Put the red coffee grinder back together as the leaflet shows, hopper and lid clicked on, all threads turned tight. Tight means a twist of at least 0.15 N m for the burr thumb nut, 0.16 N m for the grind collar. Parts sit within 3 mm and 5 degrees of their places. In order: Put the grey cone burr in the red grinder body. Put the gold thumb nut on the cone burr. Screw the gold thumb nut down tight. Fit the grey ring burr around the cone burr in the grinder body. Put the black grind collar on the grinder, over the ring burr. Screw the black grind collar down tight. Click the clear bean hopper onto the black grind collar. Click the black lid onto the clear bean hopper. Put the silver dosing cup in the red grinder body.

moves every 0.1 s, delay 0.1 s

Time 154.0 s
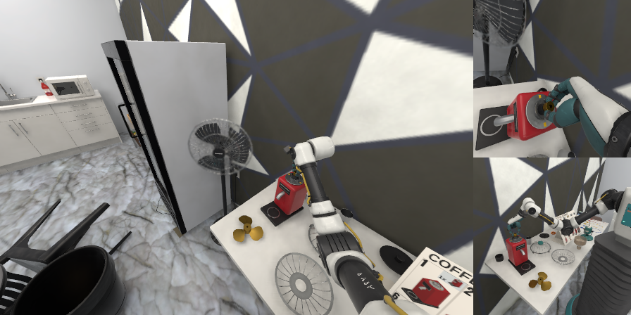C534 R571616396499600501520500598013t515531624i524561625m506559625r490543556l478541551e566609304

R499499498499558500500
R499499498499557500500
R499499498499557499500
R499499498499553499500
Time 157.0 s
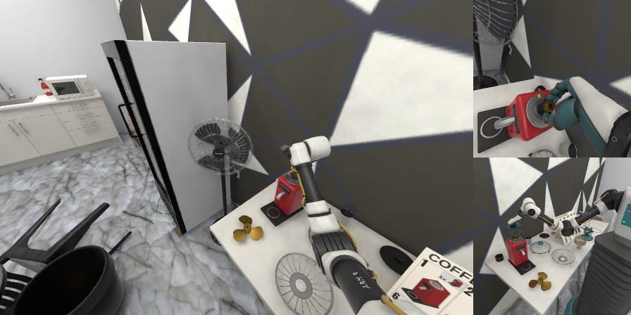C534 R571616396501600500502500600029t515525625i523569625m507569625r490540566l479540559e570608303

R499498499500446501500
R500497499500446501500
R500497499500447501500
R500497500501452501500
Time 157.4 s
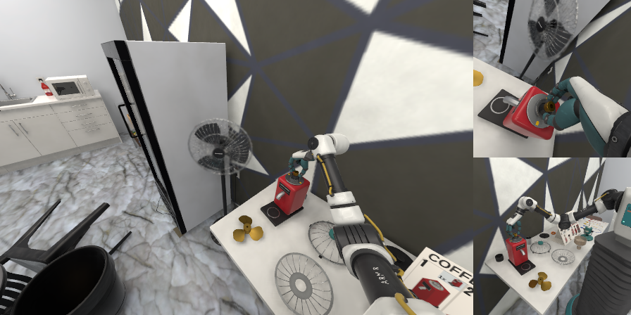C534 R571616396500600500440500580029t515525625i523569625m507569625r490540566l479540559e578601305

R499498500501460501500
R500498499500465500500
R499498498500472500500
R499497497500484500500
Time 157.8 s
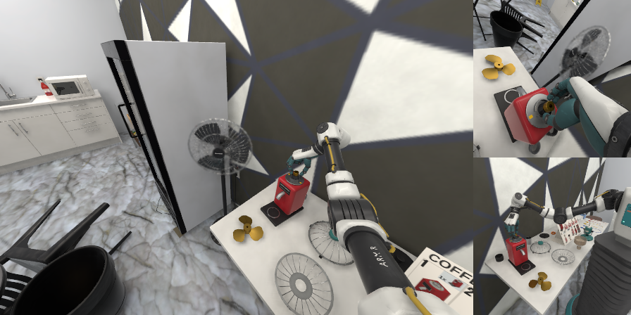C534 R572616396499600500407499537029t515525625i523569625m507569625r490540566l479540559e574588315

hold
hold
R500498498501500499500
hold
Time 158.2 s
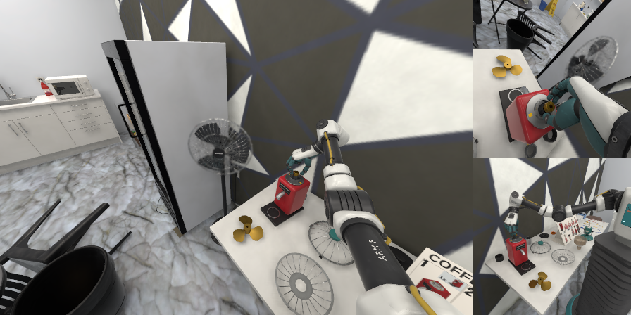C534 R572616396499600500404499529029t515525625i523569625m507569625r490540566l479540559e572582318

hold
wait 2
Rt500505500i500495500m500495500
hold
Rt500505500i500495500m500495500
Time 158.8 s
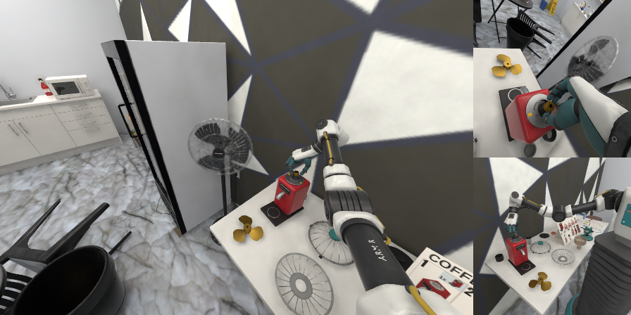C534 R572616396500600501404500529027t515525625i523567625m507568625r490540566l479540559e571583318

Rt500505500i500495500m500495500
Rt500501500i500499500m500499500
Rt500507497i499496498m499497498r500500499l500500499
Rt501516495i499492497m499494497r500500497l500500497
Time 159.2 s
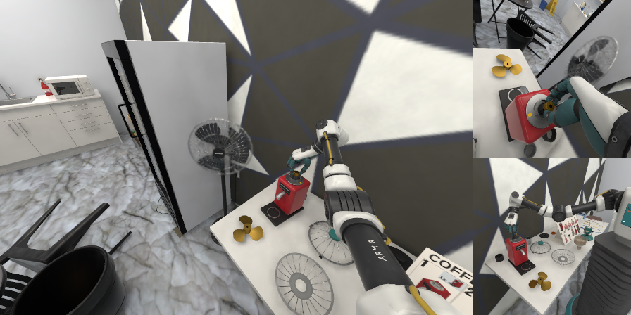C534 R572616396500600501404500529018t515530625i524563626m507563625r490540566l479540559e572583318

Rt502521492i499489496m499491496
R499497498500506500500t502519493r500500497l501500497
R498497498500518500500t502519493i498489496m500490496r500500497
R498497497500528500500l501501498
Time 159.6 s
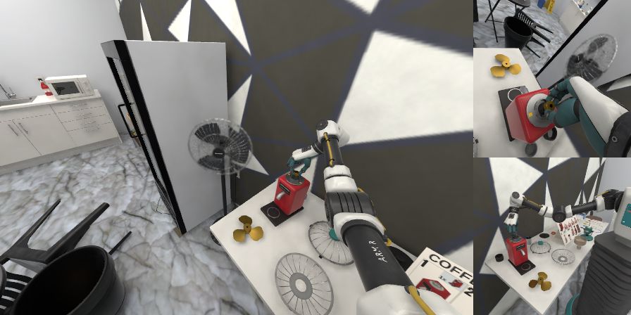C534 R572616396500600500406500534013t515534623i525562625m505562624r490540562l479540556e572584317

R498497497500534500500r500500497l500500498
R498497497500541501500l500500498
R498497497500548501500r500501497l500500498
R498497497500552500500
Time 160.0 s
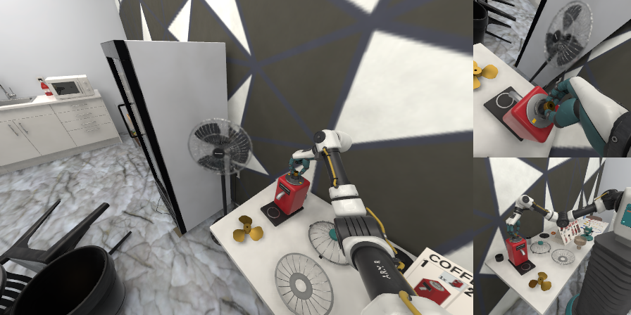C534 R571616395500600500441500581013t514534623i524562625m506562625r490540559l479540553e579600305

R498497498500554500500
R498497498500555500500r499501499l500501499
R498497498500556500500
R498497499499556500500
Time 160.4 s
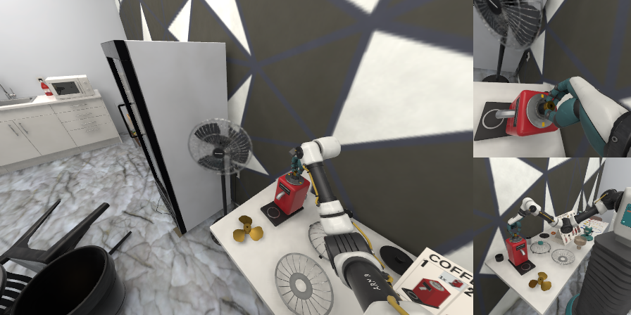C534 R571616395499600501512499599013t515534623i524562625m506562625r490541557l478541552e568609302

R498497499499556500500i497488496r500501499l500501499
R499497499499555500500
R499497499499555500500
R499497499499555499500
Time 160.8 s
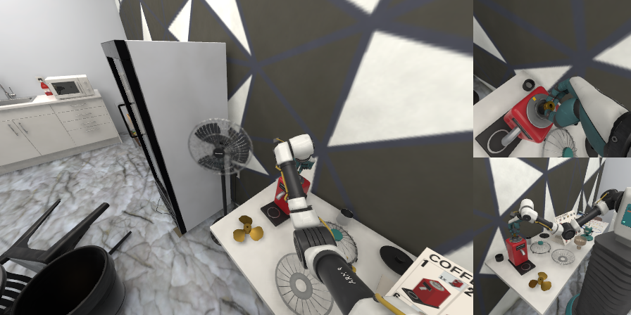C534 R571616396499600501571500570013t515533624i524562625m506561624r490542556l478542551e554609307

R499497498499555499500
R499497498499550500500
R499497498500546500500
R499497498500536500500
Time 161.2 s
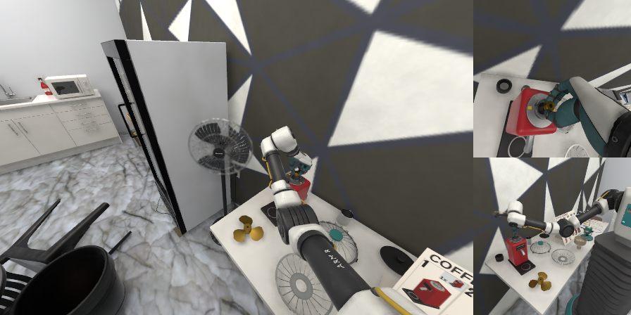C534 R571616395499600500600501506013t515533624i524562625m506561624r490542556l478542551e542597316

R499497497500520500500
hold
hold
Rt501516494i498491497m500493497r500501500
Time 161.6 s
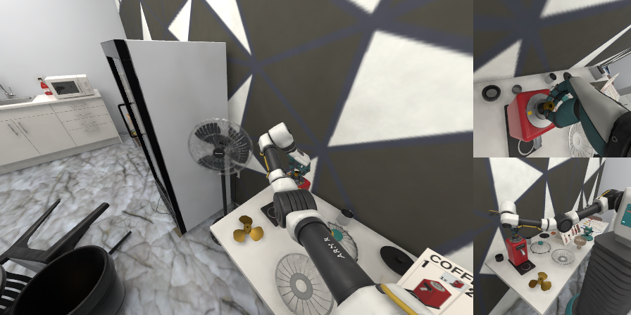C534 R571616395500600500598500481013t516533624i524562625m506561624r490542556l478542551e539586321

Rt500506498i499496499m500498499
Rt500499500i500501500m500501500r500499500
Rt500497500i500503500m500503500r500499500
Rt500496500i500505500m500505500
Rt499494500i500505500m500506500r500498502l500499501
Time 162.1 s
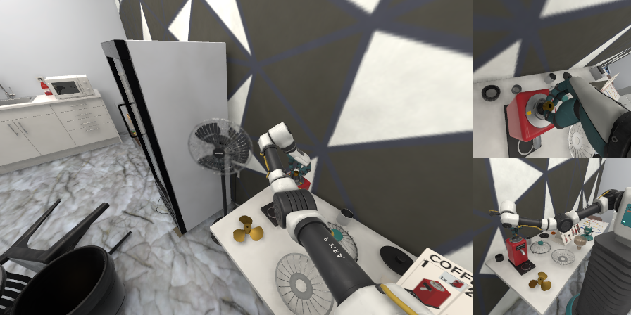C534 R571616395500600500598500481020t516530624i524566625m506564624r490542556l478542551e539587322

Rr500499506l501498505
Ri500501500r500499506l500498504
R499498499500498500500m501501501l501498504
R499498499500485500500r500500502l501498503
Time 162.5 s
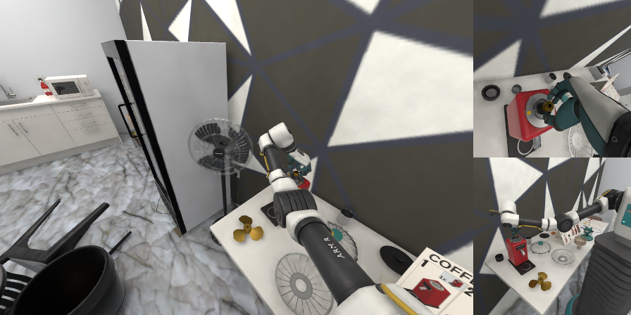C534 R571616396499600500598501481029t515525624i524569625m506568625r490540562l478540555e539586322

R499498499500470500500r500500502
R500499498501458500500r500500502l500500502
R500498497501452500500r500500502
R500498497501447499500r500500502
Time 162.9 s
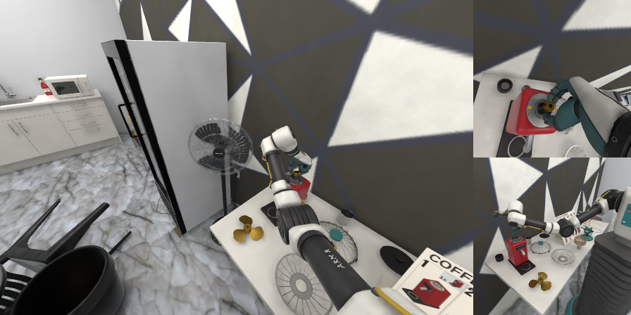C534 R571616396499600500595501532029t515525624i524569625m507569625r490540565l479538558e544601314

R500498498500445499500l500501501
R499498499500445500500
R499498499500446500500
R500497499501446500500
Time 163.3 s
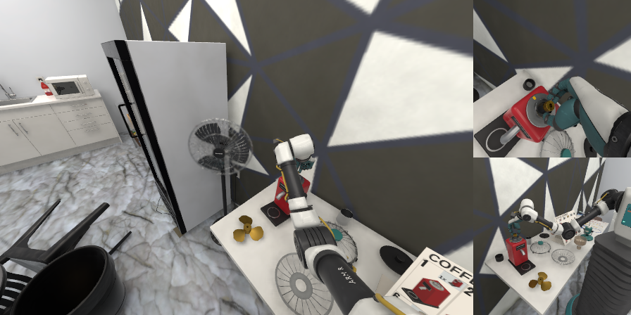C534 R571616396500600500554500584029t515525624i524569625m507569625r490540566l478539559e554609307

R500498498501446500500
R500497498500445501500
R499498499500446501500
R500497500500445501500
